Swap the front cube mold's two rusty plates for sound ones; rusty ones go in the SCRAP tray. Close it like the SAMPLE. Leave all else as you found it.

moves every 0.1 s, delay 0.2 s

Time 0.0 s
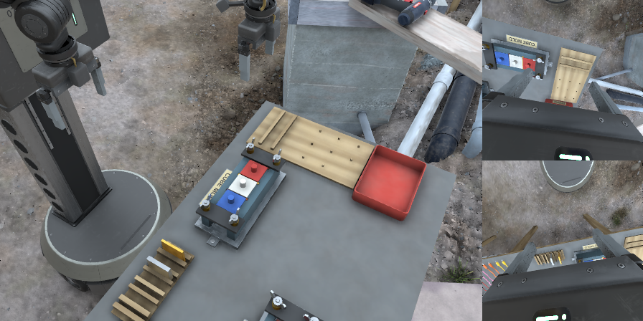C550 R415647410500600500551500586110e374551368 L510649452500600500550500587110e478570507

hold
B501500496
B504500485
B508500468
L500500497 B511500453
R499501496 B514499441
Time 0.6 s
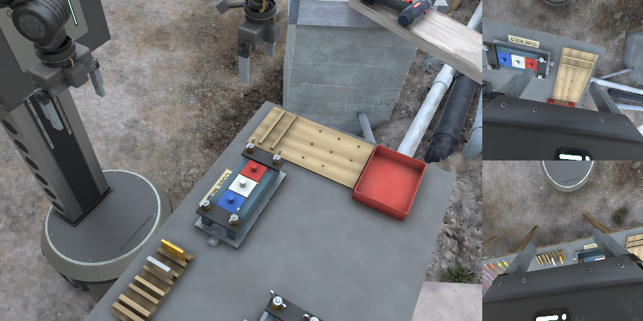C550 R414647409500600500553500585110e373551368 L509649448500600500552500585110e479570505

L499500496 B517499432
B518499427
L499500499 B518499427
B518499427
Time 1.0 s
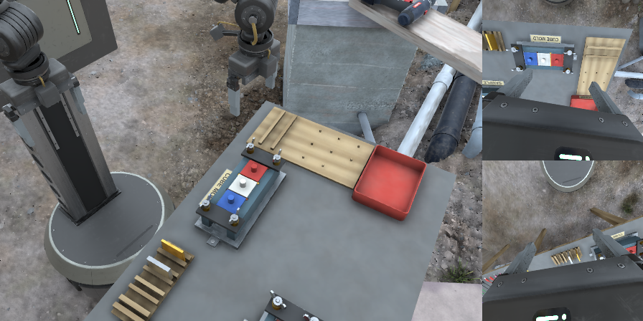C550 R406647397500600500565500576110e358551363 L506649422500600500565500576110e485570481

B517499433
B514499442
B511499453
B510499463
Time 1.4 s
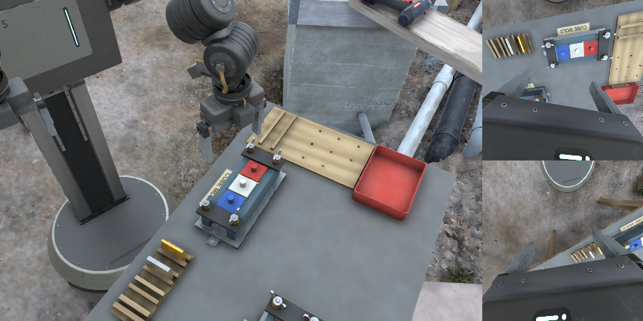C550 R393647384500600500579500561110e339551361 L496649388500600500579500562110e487570450

L501499502 B507499481
R502500500 L502501501
L503501502
R502499503
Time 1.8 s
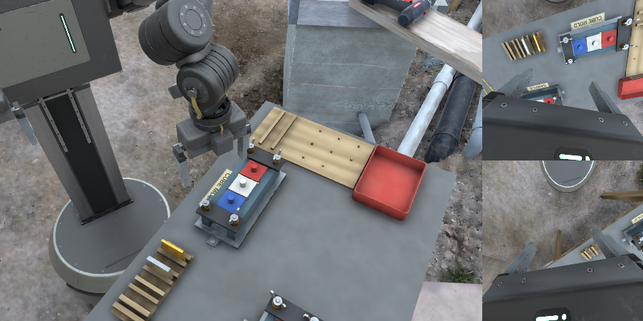C550 R385647378500600500585500553110e329551361 L488649371500600500585500553110e486570434

L500498503
hold
hold
hold
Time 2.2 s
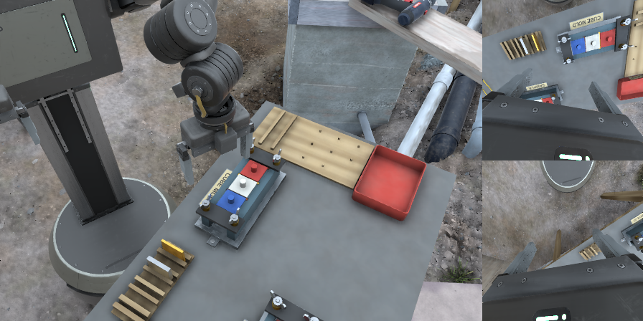C550 R386647379500600500585500553110e330551361 L489649373500600500584500554110e487570435

hold
hold
hold
L501503504500508500460
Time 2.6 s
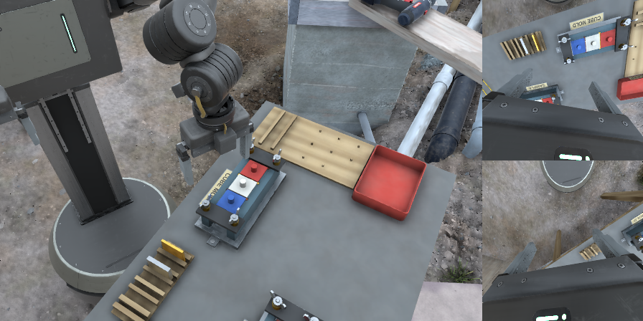C550 R386647379500600500585500553110e330551361 L489649373500600500584500554110e486570436

L502507509500517500460
L504512517500530500460
L506515523500540500463
L507518528500547500500e521502522
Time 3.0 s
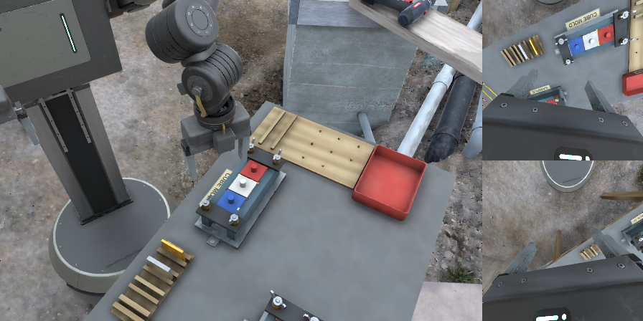C550 R386647379500600500585500553110e330551361 L489651375500600500591500540086e488570437

L507519528500550500500e522505522
L506519527500550500500e523509521
L507519527500550500500e521510521
L507519528500550500500e522513521
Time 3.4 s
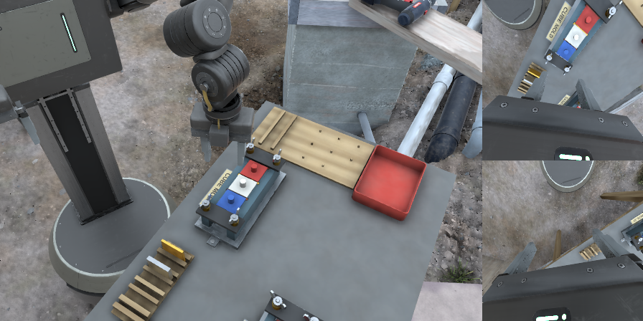C550 R386647379500600500585500553110e330551361 L492658385500600500597500477056e496570445

L507519528500550500500
L506519528500551500500e520514520
L506519527500550500500e518513520
L506519528501551500500e516512520
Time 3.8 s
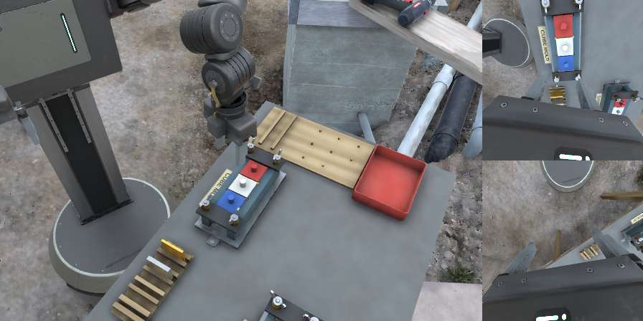C550 R386647379500600500585500553110e330551361 L495666396500600500560500420056e504575454

L507520528501551500500e516515520
L507519527500551500500e516516521
L507519527500550500500
L507519528500550500500e515516523
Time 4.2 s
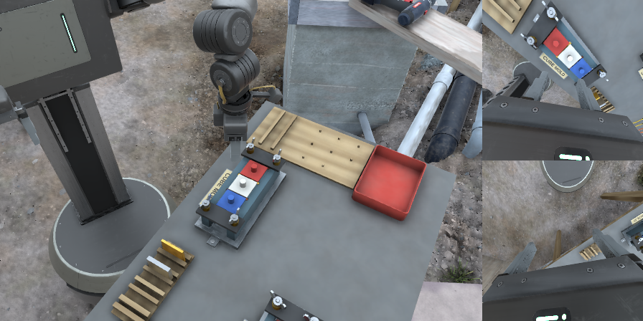C550 R386647379500600500585500553110e330551361 L497673407500600500495500400056e511580462

L506520528500550500500e515519523
L506519527500550500500
L506518525500547500500
L505514520500537500500
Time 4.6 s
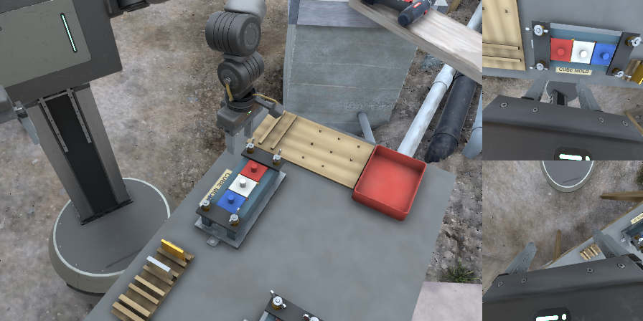C550 R386647379500600500585500553110e330551361 L500681418500600500432500426056e517587471

L503509514500526500500
L501504507500513500500
L500502503500505500500
L500500500
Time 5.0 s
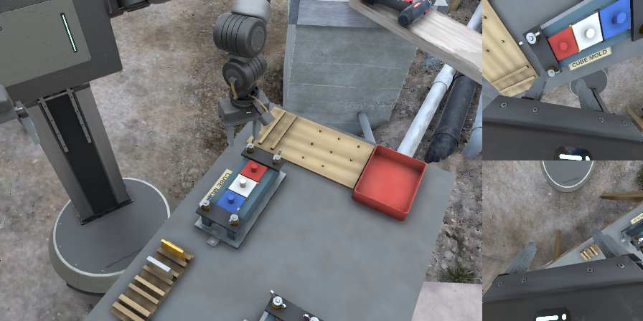C550 R386647379500600500585500553110e330551361 L502686425500600500406500465056e520591477

hold
hold
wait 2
L502503499
L503507499
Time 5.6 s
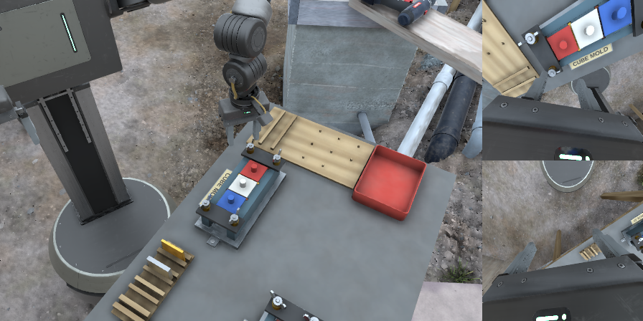C550 R386647379500600500585500553110e330551361 L502686426500600500406500466056e520591478

L503513499e504515499
L503517500
L502517500
L501511500
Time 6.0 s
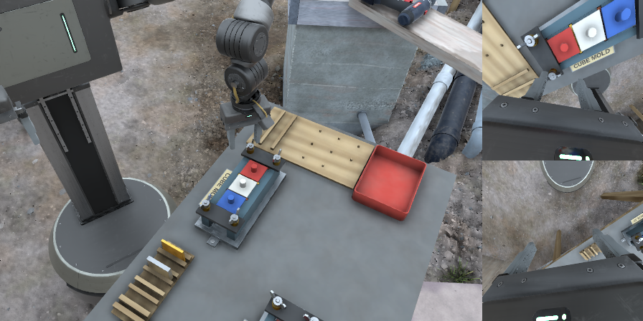C550 R386647379500600500585500553110e330551361 L502690425500600500406500466056e521594477

L500506500
hold
hold
hold
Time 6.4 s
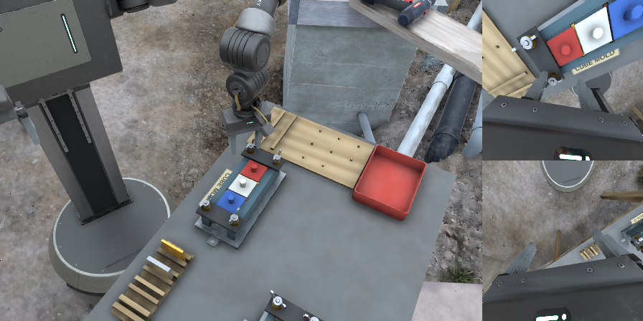C550 R386647379500600500585500553110e330551361 L503694425500600500406500466056e522598477

L500500504
L499500507
L498500509
L497500509
L494500511
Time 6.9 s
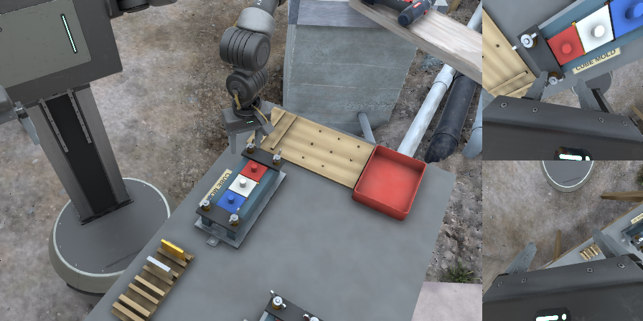C550 R386647379500600500585500553110e330551361 L503694426500600500406500466056e522598478

L489500515
L482500516501500500500
L480499508
L481499491
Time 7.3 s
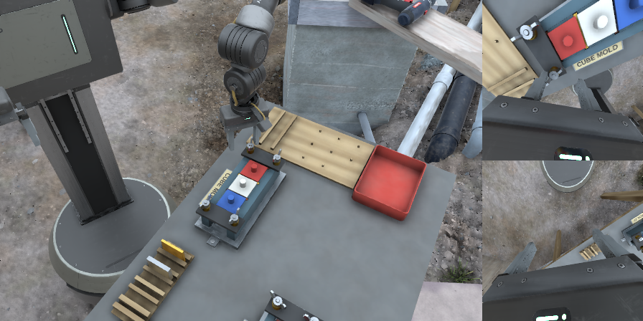C550 R386647378500600500585500553110e330551361 L501694430500600500406500467056e523599481

L486500475
L501500466
L516499469e496497483
L526499486e501500502
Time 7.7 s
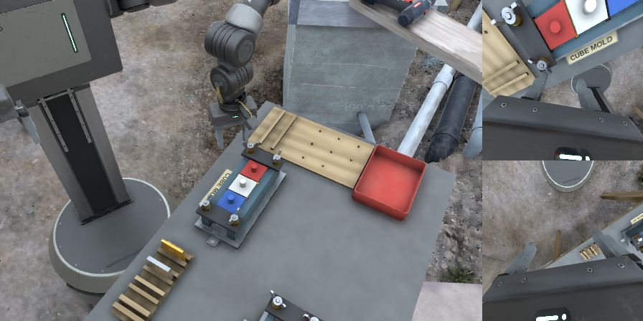C550 R386647380500600500585500553110e330551361 L495694430501600500406501467056e522598475

L527499508e505500519
L515500527e507502531
L500500535e506502532
L481501529e503502517
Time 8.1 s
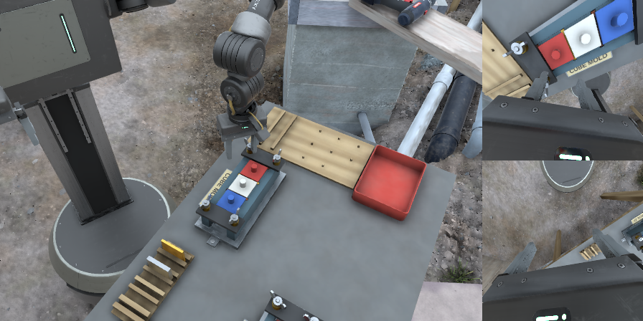C550 R386647379500600500585500553110e330551361 L502694422500600501406500467056e521598473

L471499513e499497497
L474499489
L486499471
L505500465
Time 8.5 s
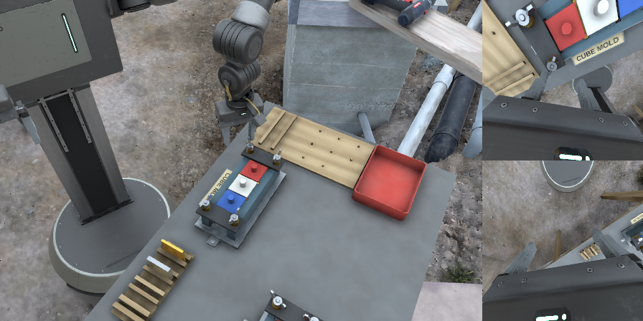C550 R386647379500600500585500553110e330551361 L499694432500600500406500467056e523598480

L521500472
L528500492
L525499514
L511499530
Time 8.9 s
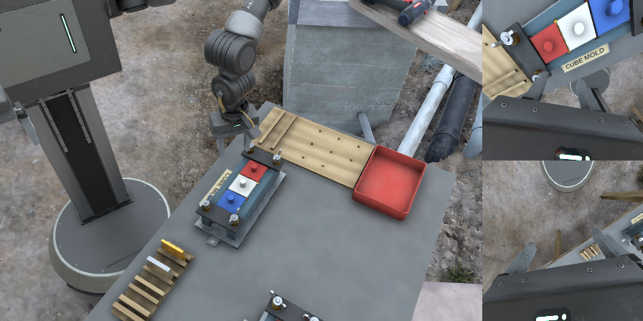C550 R386647379500600500585500553110e330551361 L497694421500600501406501467056e520597471

L495500536e505500530
L478500526e501497512
L471499507e498495492
L477499484e494495473
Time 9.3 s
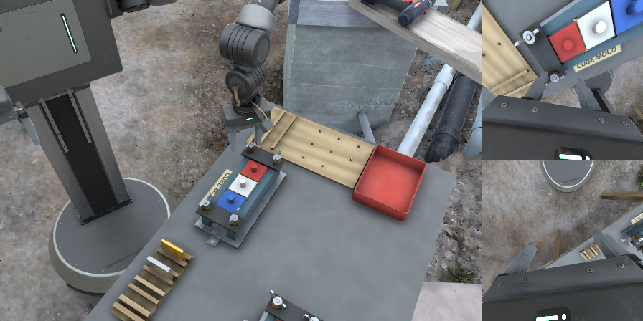C550 R386647379500600500585500553110e330551361 L503693427500600500406500467056e523598481

L489500469
L509500466
L523499474
L528499497
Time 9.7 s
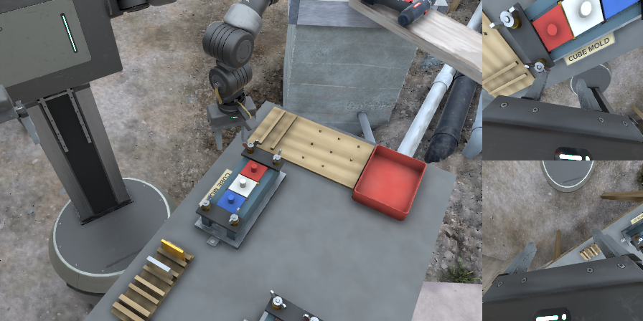C550 R386647379500600500585500553110e330551361 L494693429501600500406501467056e521596474

L523500519
L507500533
L490500535
L475500521e501498507
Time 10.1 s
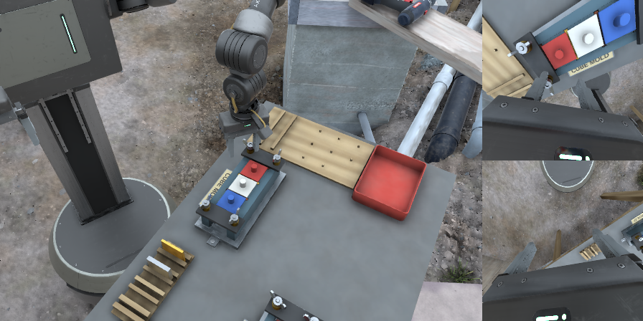C550 R386647379500600500585500553110e330551361 L502693422500600500406500467056e522597475

L471499501e496493485
L480499479
L494499466
L513499468
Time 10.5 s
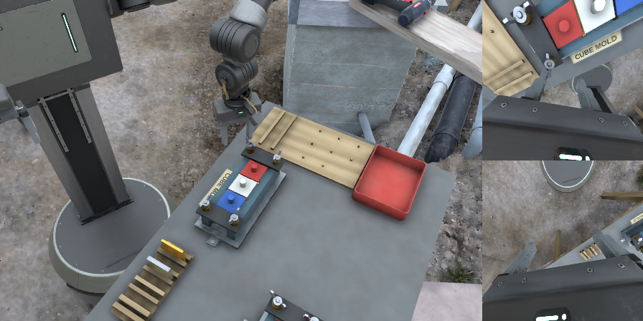C550 R386647380500600500585500553110e330551361 L496693432501600500406500467056e522597479

L526499480
L527500503
L519500522
L505500529
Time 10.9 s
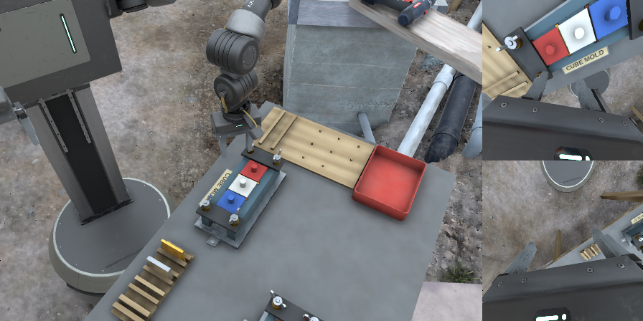C550 R386647379500600500585500553110e330551361 L497693421500600501406500467056e520596471

L493500527
L487500518e501498510
L487500509e499496501
L492500502
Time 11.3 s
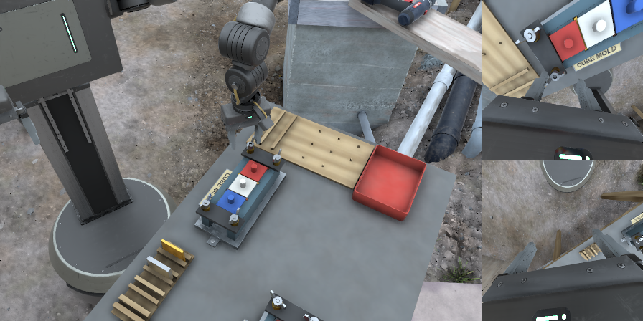C550 R386647379500600500585500553110e330551361 L502693429500600500406500467056e523598481

hold
hold
hold
hold
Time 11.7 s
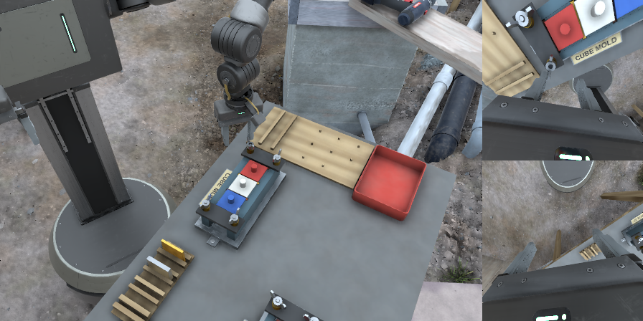C550 R386647379500600500585500553110e330551361 L499693432500600500406500467056e522597481

hold
L511501496500498500500
L521502493500497500500
L521504494500496500500
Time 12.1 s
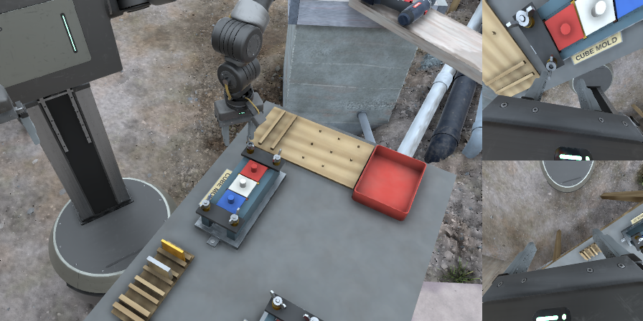C550 R386647379500600500585500553110e330551361 L499693432500600500406500467056e522597481

L512505497
L506506499500498500500
L504506499500498500500
hold
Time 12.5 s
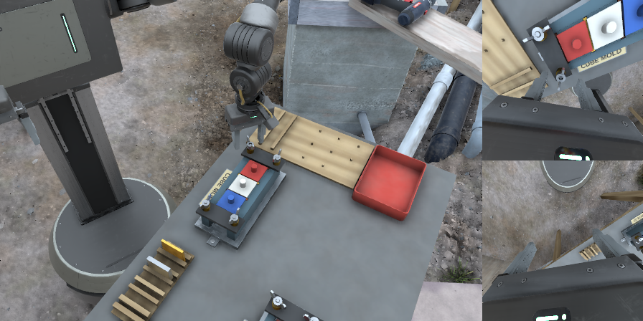C550 R386647379500600500585500553110e330551361 L506694430500600500407500463056e523598481

hold
hold
L500500500499500500460
L500500500500500500460
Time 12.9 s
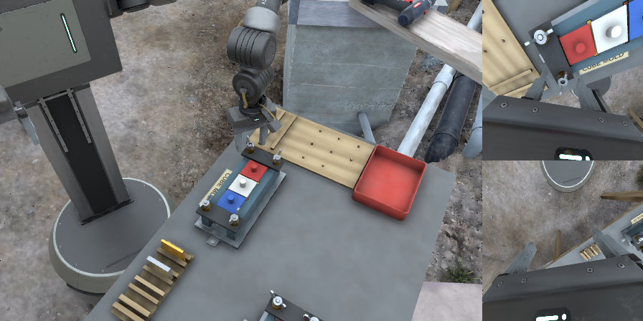C550 R386647379500600500585500553110e330551361 L507696429500600500408500461056e523599481

L500500500500500500460
L500500500500500500460
L500500500500500500467
hold
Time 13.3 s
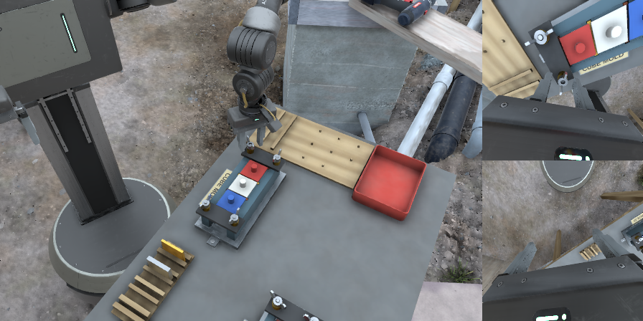C550 R386647379500600500585500553110e330551361 L507696429500600500408500461040e523599481

hold
hold
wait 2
L500499501500492500500
L500499501500482500500
